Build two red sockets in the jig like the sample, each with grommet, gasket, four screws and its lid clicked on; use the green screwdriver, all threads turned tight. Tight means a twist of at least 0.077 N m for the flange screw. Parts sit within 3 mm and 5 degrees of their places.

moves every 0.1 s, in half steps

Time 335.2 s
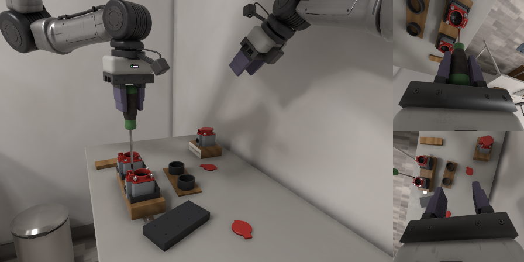C517 R528508412452574547570500572050e568479311 L462531387497600503431500428029e389489419

L500500498500378500500e471520415
L500500498500376500500
L502500498502376500500
L499500496500378500500
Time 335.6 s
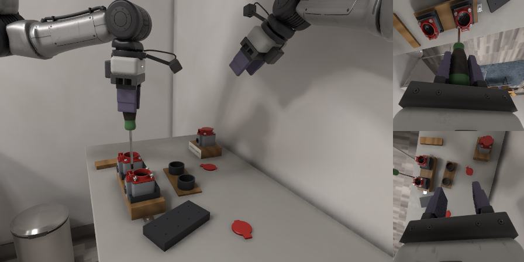C517 R528508412452574547570500572050e568479311 L462531387495600499513500401029e384493400

L502498498500378500500
L502498498500376500500e495504400
L502500498502380500500
L504500499502386500500e511494385
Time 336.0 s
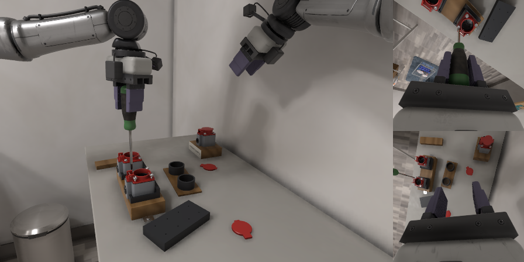C517 R528508412452574547570500572050e568479311 L462531386498600496585500447029e382494379

L504500499500384500500
L504500497500380500500
L502500500502378500500
L502500500502378500500e544468388
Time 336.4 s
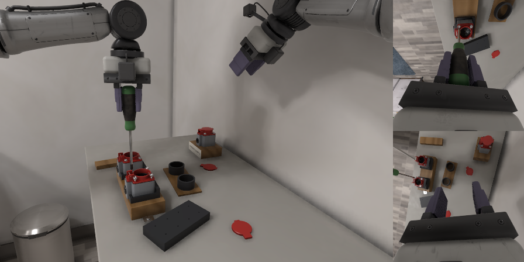C517 R528508412452574547570500572050e568479311 L462531386501600495595500530029e388490353

L504498499500378500500
L504498501500376500500e565458395
L504498501500378500500e570454404
L503500504502382500500e564458426
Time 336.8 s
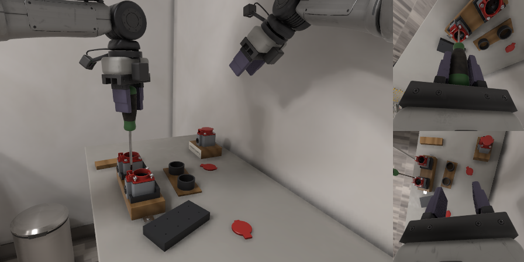C517 R528508412452574547570500572050e568479311 L462531386504600497536501593029e401481332

L503498504502412500500e538472458
L502498502500458500500
L500498502500490500500
hold
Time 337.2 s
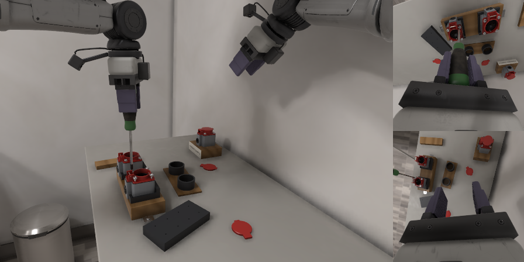C517 R528508412452574547570499572050e568479311 L462531387505600500497500600029e406478326

hold
L502506500500504500500
L502514502502508500500
L502514502502538500500e469522533
L500508500500582500500e439540568
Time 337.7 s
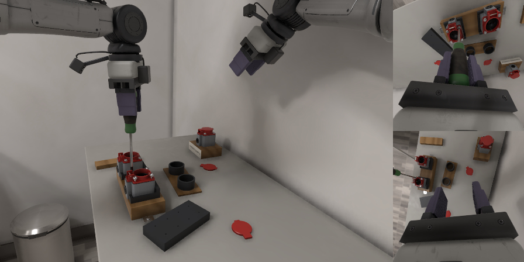C517 R528508412452574547570500572050e568479311 L463533386504600500508500600029e403480329

L500504500500614498500e423548595
L500502500500624498500
L500502498502626498500e438540613
L500502500502626498500
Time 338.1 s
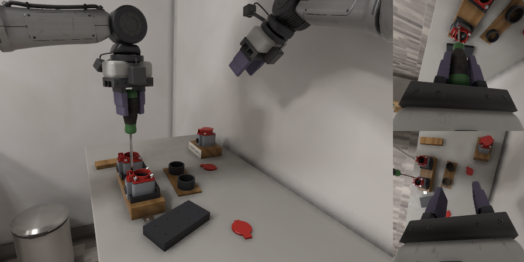C517 R528508412452574547570500572050e568479311 L463533386503600496573501569029e390489349

L498502500502626498500
L498502500502624498500e468518620
L498502502502624498500
L498502502500626498500
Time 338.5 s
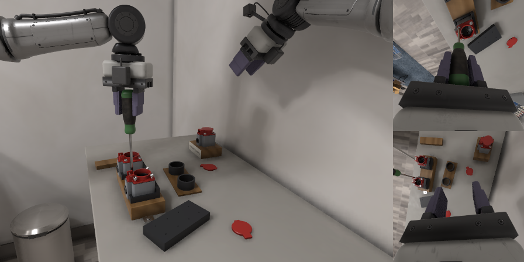C517 R528508412452574547570499572050e568479311 L462533386499600495597500475029e382493374

L500502502500626500500
L500502502502626498500
L500502502502624498500e509494610
L500502502500624498500
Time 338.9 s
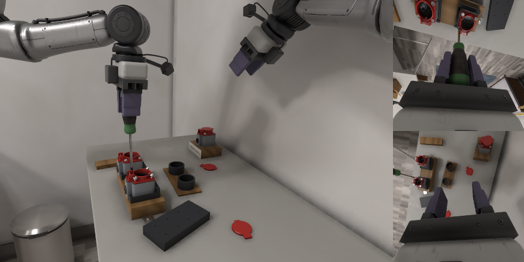C517 R528508412452574547570499572050e568479311 L462533386496600498541500409029e383494396

L503502504500626500500
L502502502502626498500
L502502502502624498500
L502502502500624498500
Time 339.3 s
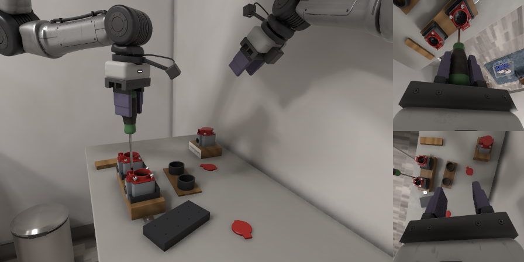C517 R528508412452574547570499572050e568479311 L462533387496600502454500411029e388490415

L504502501500626500500
L504504501500626498500
L504504499500626498500e551464585
L504502499500624498500
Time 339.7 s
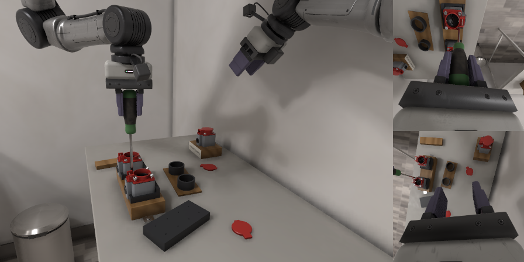C517 R528508412452574547570499572050e568479311 L462533387499600504402499481029e396484433

L504502497502624498500
L504504497502624498500
L504504497500626498500
L504504499500626500500
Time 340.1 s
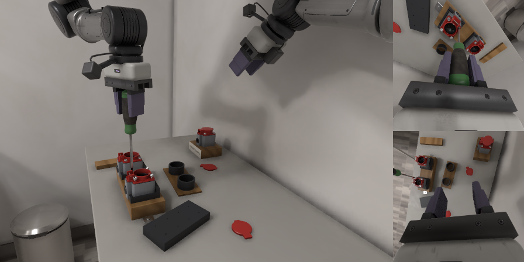C517 R528508412452574547570499572050e568479311 L463533387503600503424500565029e410475448

L502504498500624498500
L502502498502624498500
L500498498502592500500
L502492500502540500500e524484509
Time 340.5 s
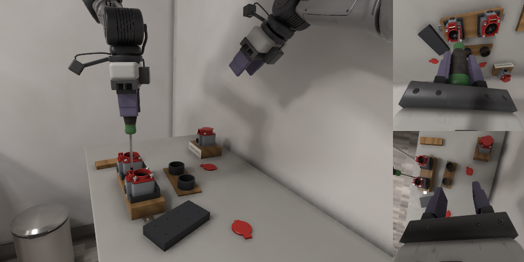C517 R528508412453574547570499572050e568479311 L463533387504600500495500600029e427463457

L502488498500474498500e466520489
L500488500500418500500e429546472
L500492500500386500500
L498496500500378500500
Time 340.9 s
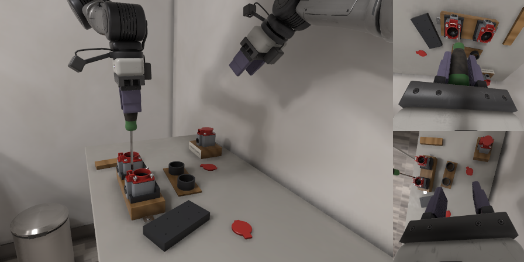C517 R528508412452574547570500572050e568479311 L463531387504600502451500587029e415470452

L498500500502376500500
L498500502502376500500
L498500500500376500500
L498500500500378500500
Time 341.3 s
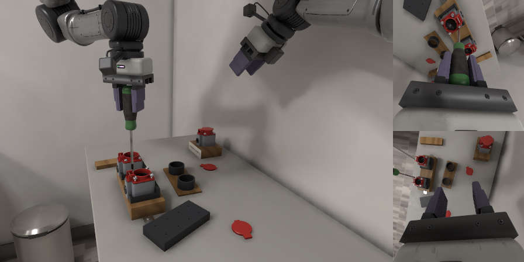C517 R528508412452574547570500572050e568479311 L462531387500600504401500516029e400481439

L498502500500378500500
L498502498502378500500
L498500498502376500500
L500500498500376500500
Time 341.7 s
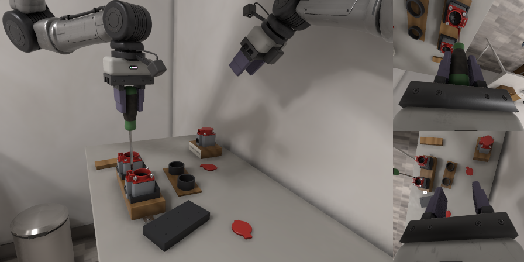C517 R528508412452574547570500572050e568479311 L462531387497600504418500442029e390489421

L500500498500376498500
L500500498502378500500
L499500496502378500500
L502500498500378500500e482510408
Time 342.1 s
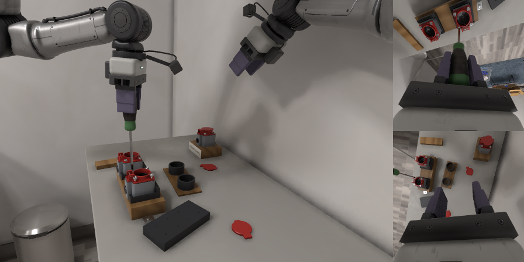C517 R528508412452574547570500572050e568479311 L462531387495600500506500400029e384493402

L502500498500376500500
L502498498500376500500
L501500496500376500500
L502500498502378500500e504496394
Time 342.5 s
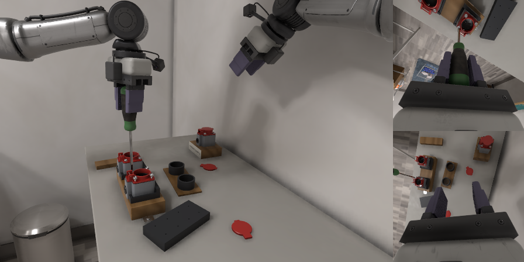C517 R528508412452574547570500572050e568479311 L462531386497600495582500442029e382494380

L504500499502378500500
L504498499502378500500
L504498499500376500500e529478386
L504500499500376500500
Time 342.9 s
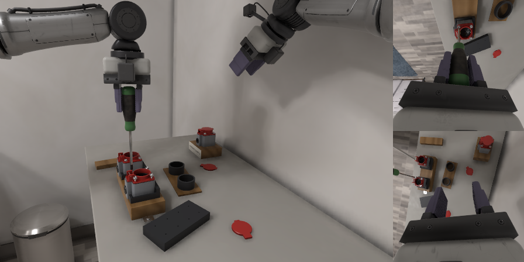C517 R528508412452574547570500572050e568479311 L462531386501600495596500528029e387491357

L504500501502378500500
L504500499502378500500e558460392
L502498502502376500500
L503498504502378500500e579450405
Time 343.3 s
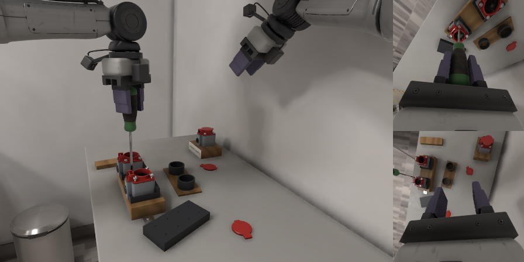C517 R528508412452574547570500572050e568479311 L462532387504600498538500592029e399483334

L502498502500408500500
L502498502500456500500
hold
hold
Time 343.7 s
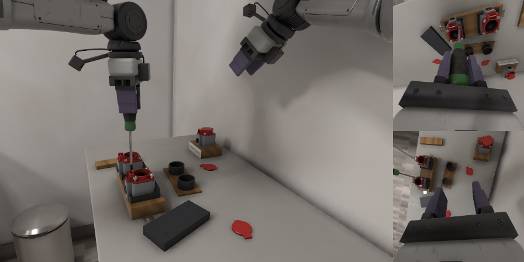C517 R528508412452574547570499572050e568479311 L463531387504600500497500600029e408477325

L502502500
L502508500502504498500
L500516500502516498500
L500512498500556500500e454528543
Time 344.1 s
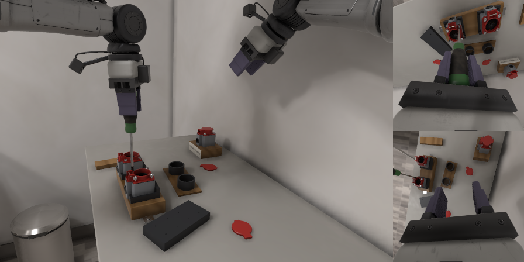C517 R528508412452574547570499572050e568479311 L463533387505600500502500600029e406478326

L502504500500596500500e431546577
L500502500500618498500
L500502500500624498500e427546608
L500502498502626498500
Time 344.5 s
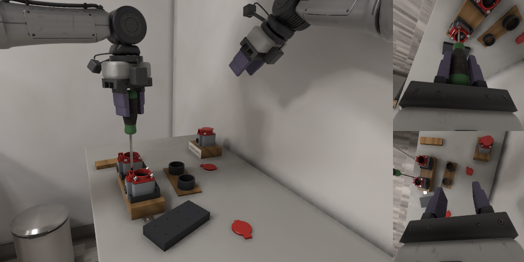C517 R528508412452574547570500572050e568479311 L463533386503600496571500571029e392487344

L498502500502626498500
L498502500502626498500e459526619
L500502500500626498500
L500502502500624500500
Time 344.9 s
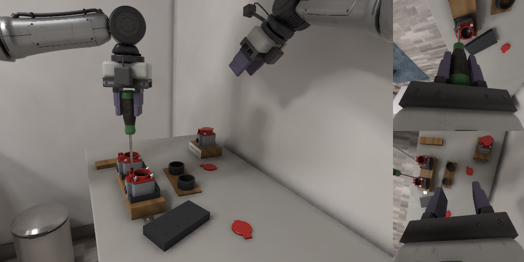C517 R528508412452574547570499572050e568479311 L462533386499600494599500488029e384493368

L500502500502624498500
L498502500502624498500e493502614
L498502502500624498500
L501502504500624500500
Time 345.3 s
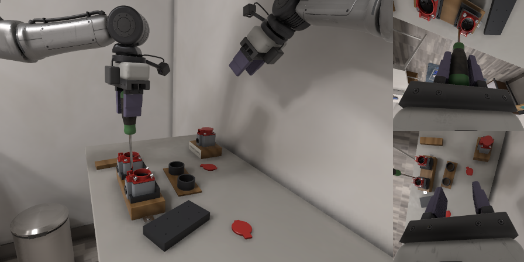C517 R528508412452574547570499572050e568479311 L462534386496600497553499415029e382494391

L500502502500624500500
L500502502500626498500
L500502502500626498500
L502502502502624500500
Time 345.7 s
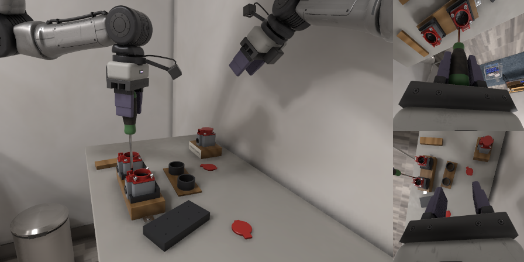C517 R528508412452574547570499572050e568479311 L462534387495600501467499406029e386491411

L502502502502624500500e538476593
L504502501500624500500
L504502501500626500500
L504502499500626498500
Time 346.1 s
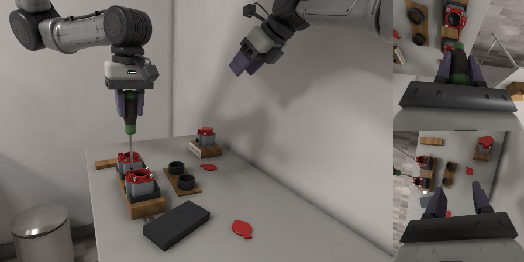C517 R528508412452574547570499572050e568479311 L462534387497600504410499456029e394486429

L502502500500618498500
L502502500500576500500
L502502498502532500500
hold
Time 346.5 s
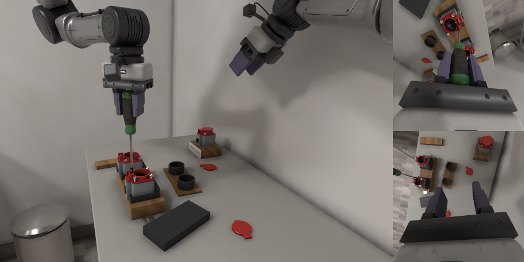C517 R528508412452574547570499572050e568479311 L462534387500600505402499521029e401481439

hold
L502496502500496500500
L502488502500488500500
L500488500500476500500
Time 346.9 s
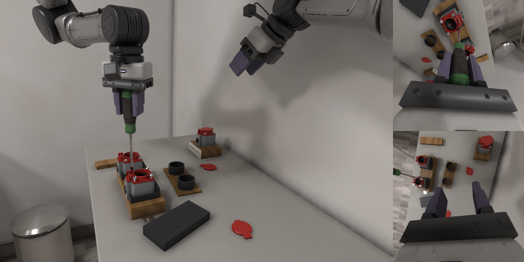C517 R528508412452574547570500572050e568479311 L462533387500600505402499518029e401481438

L500492498500464500500
L500496498500452500500
L500494500500438500500
L498488500500416500500
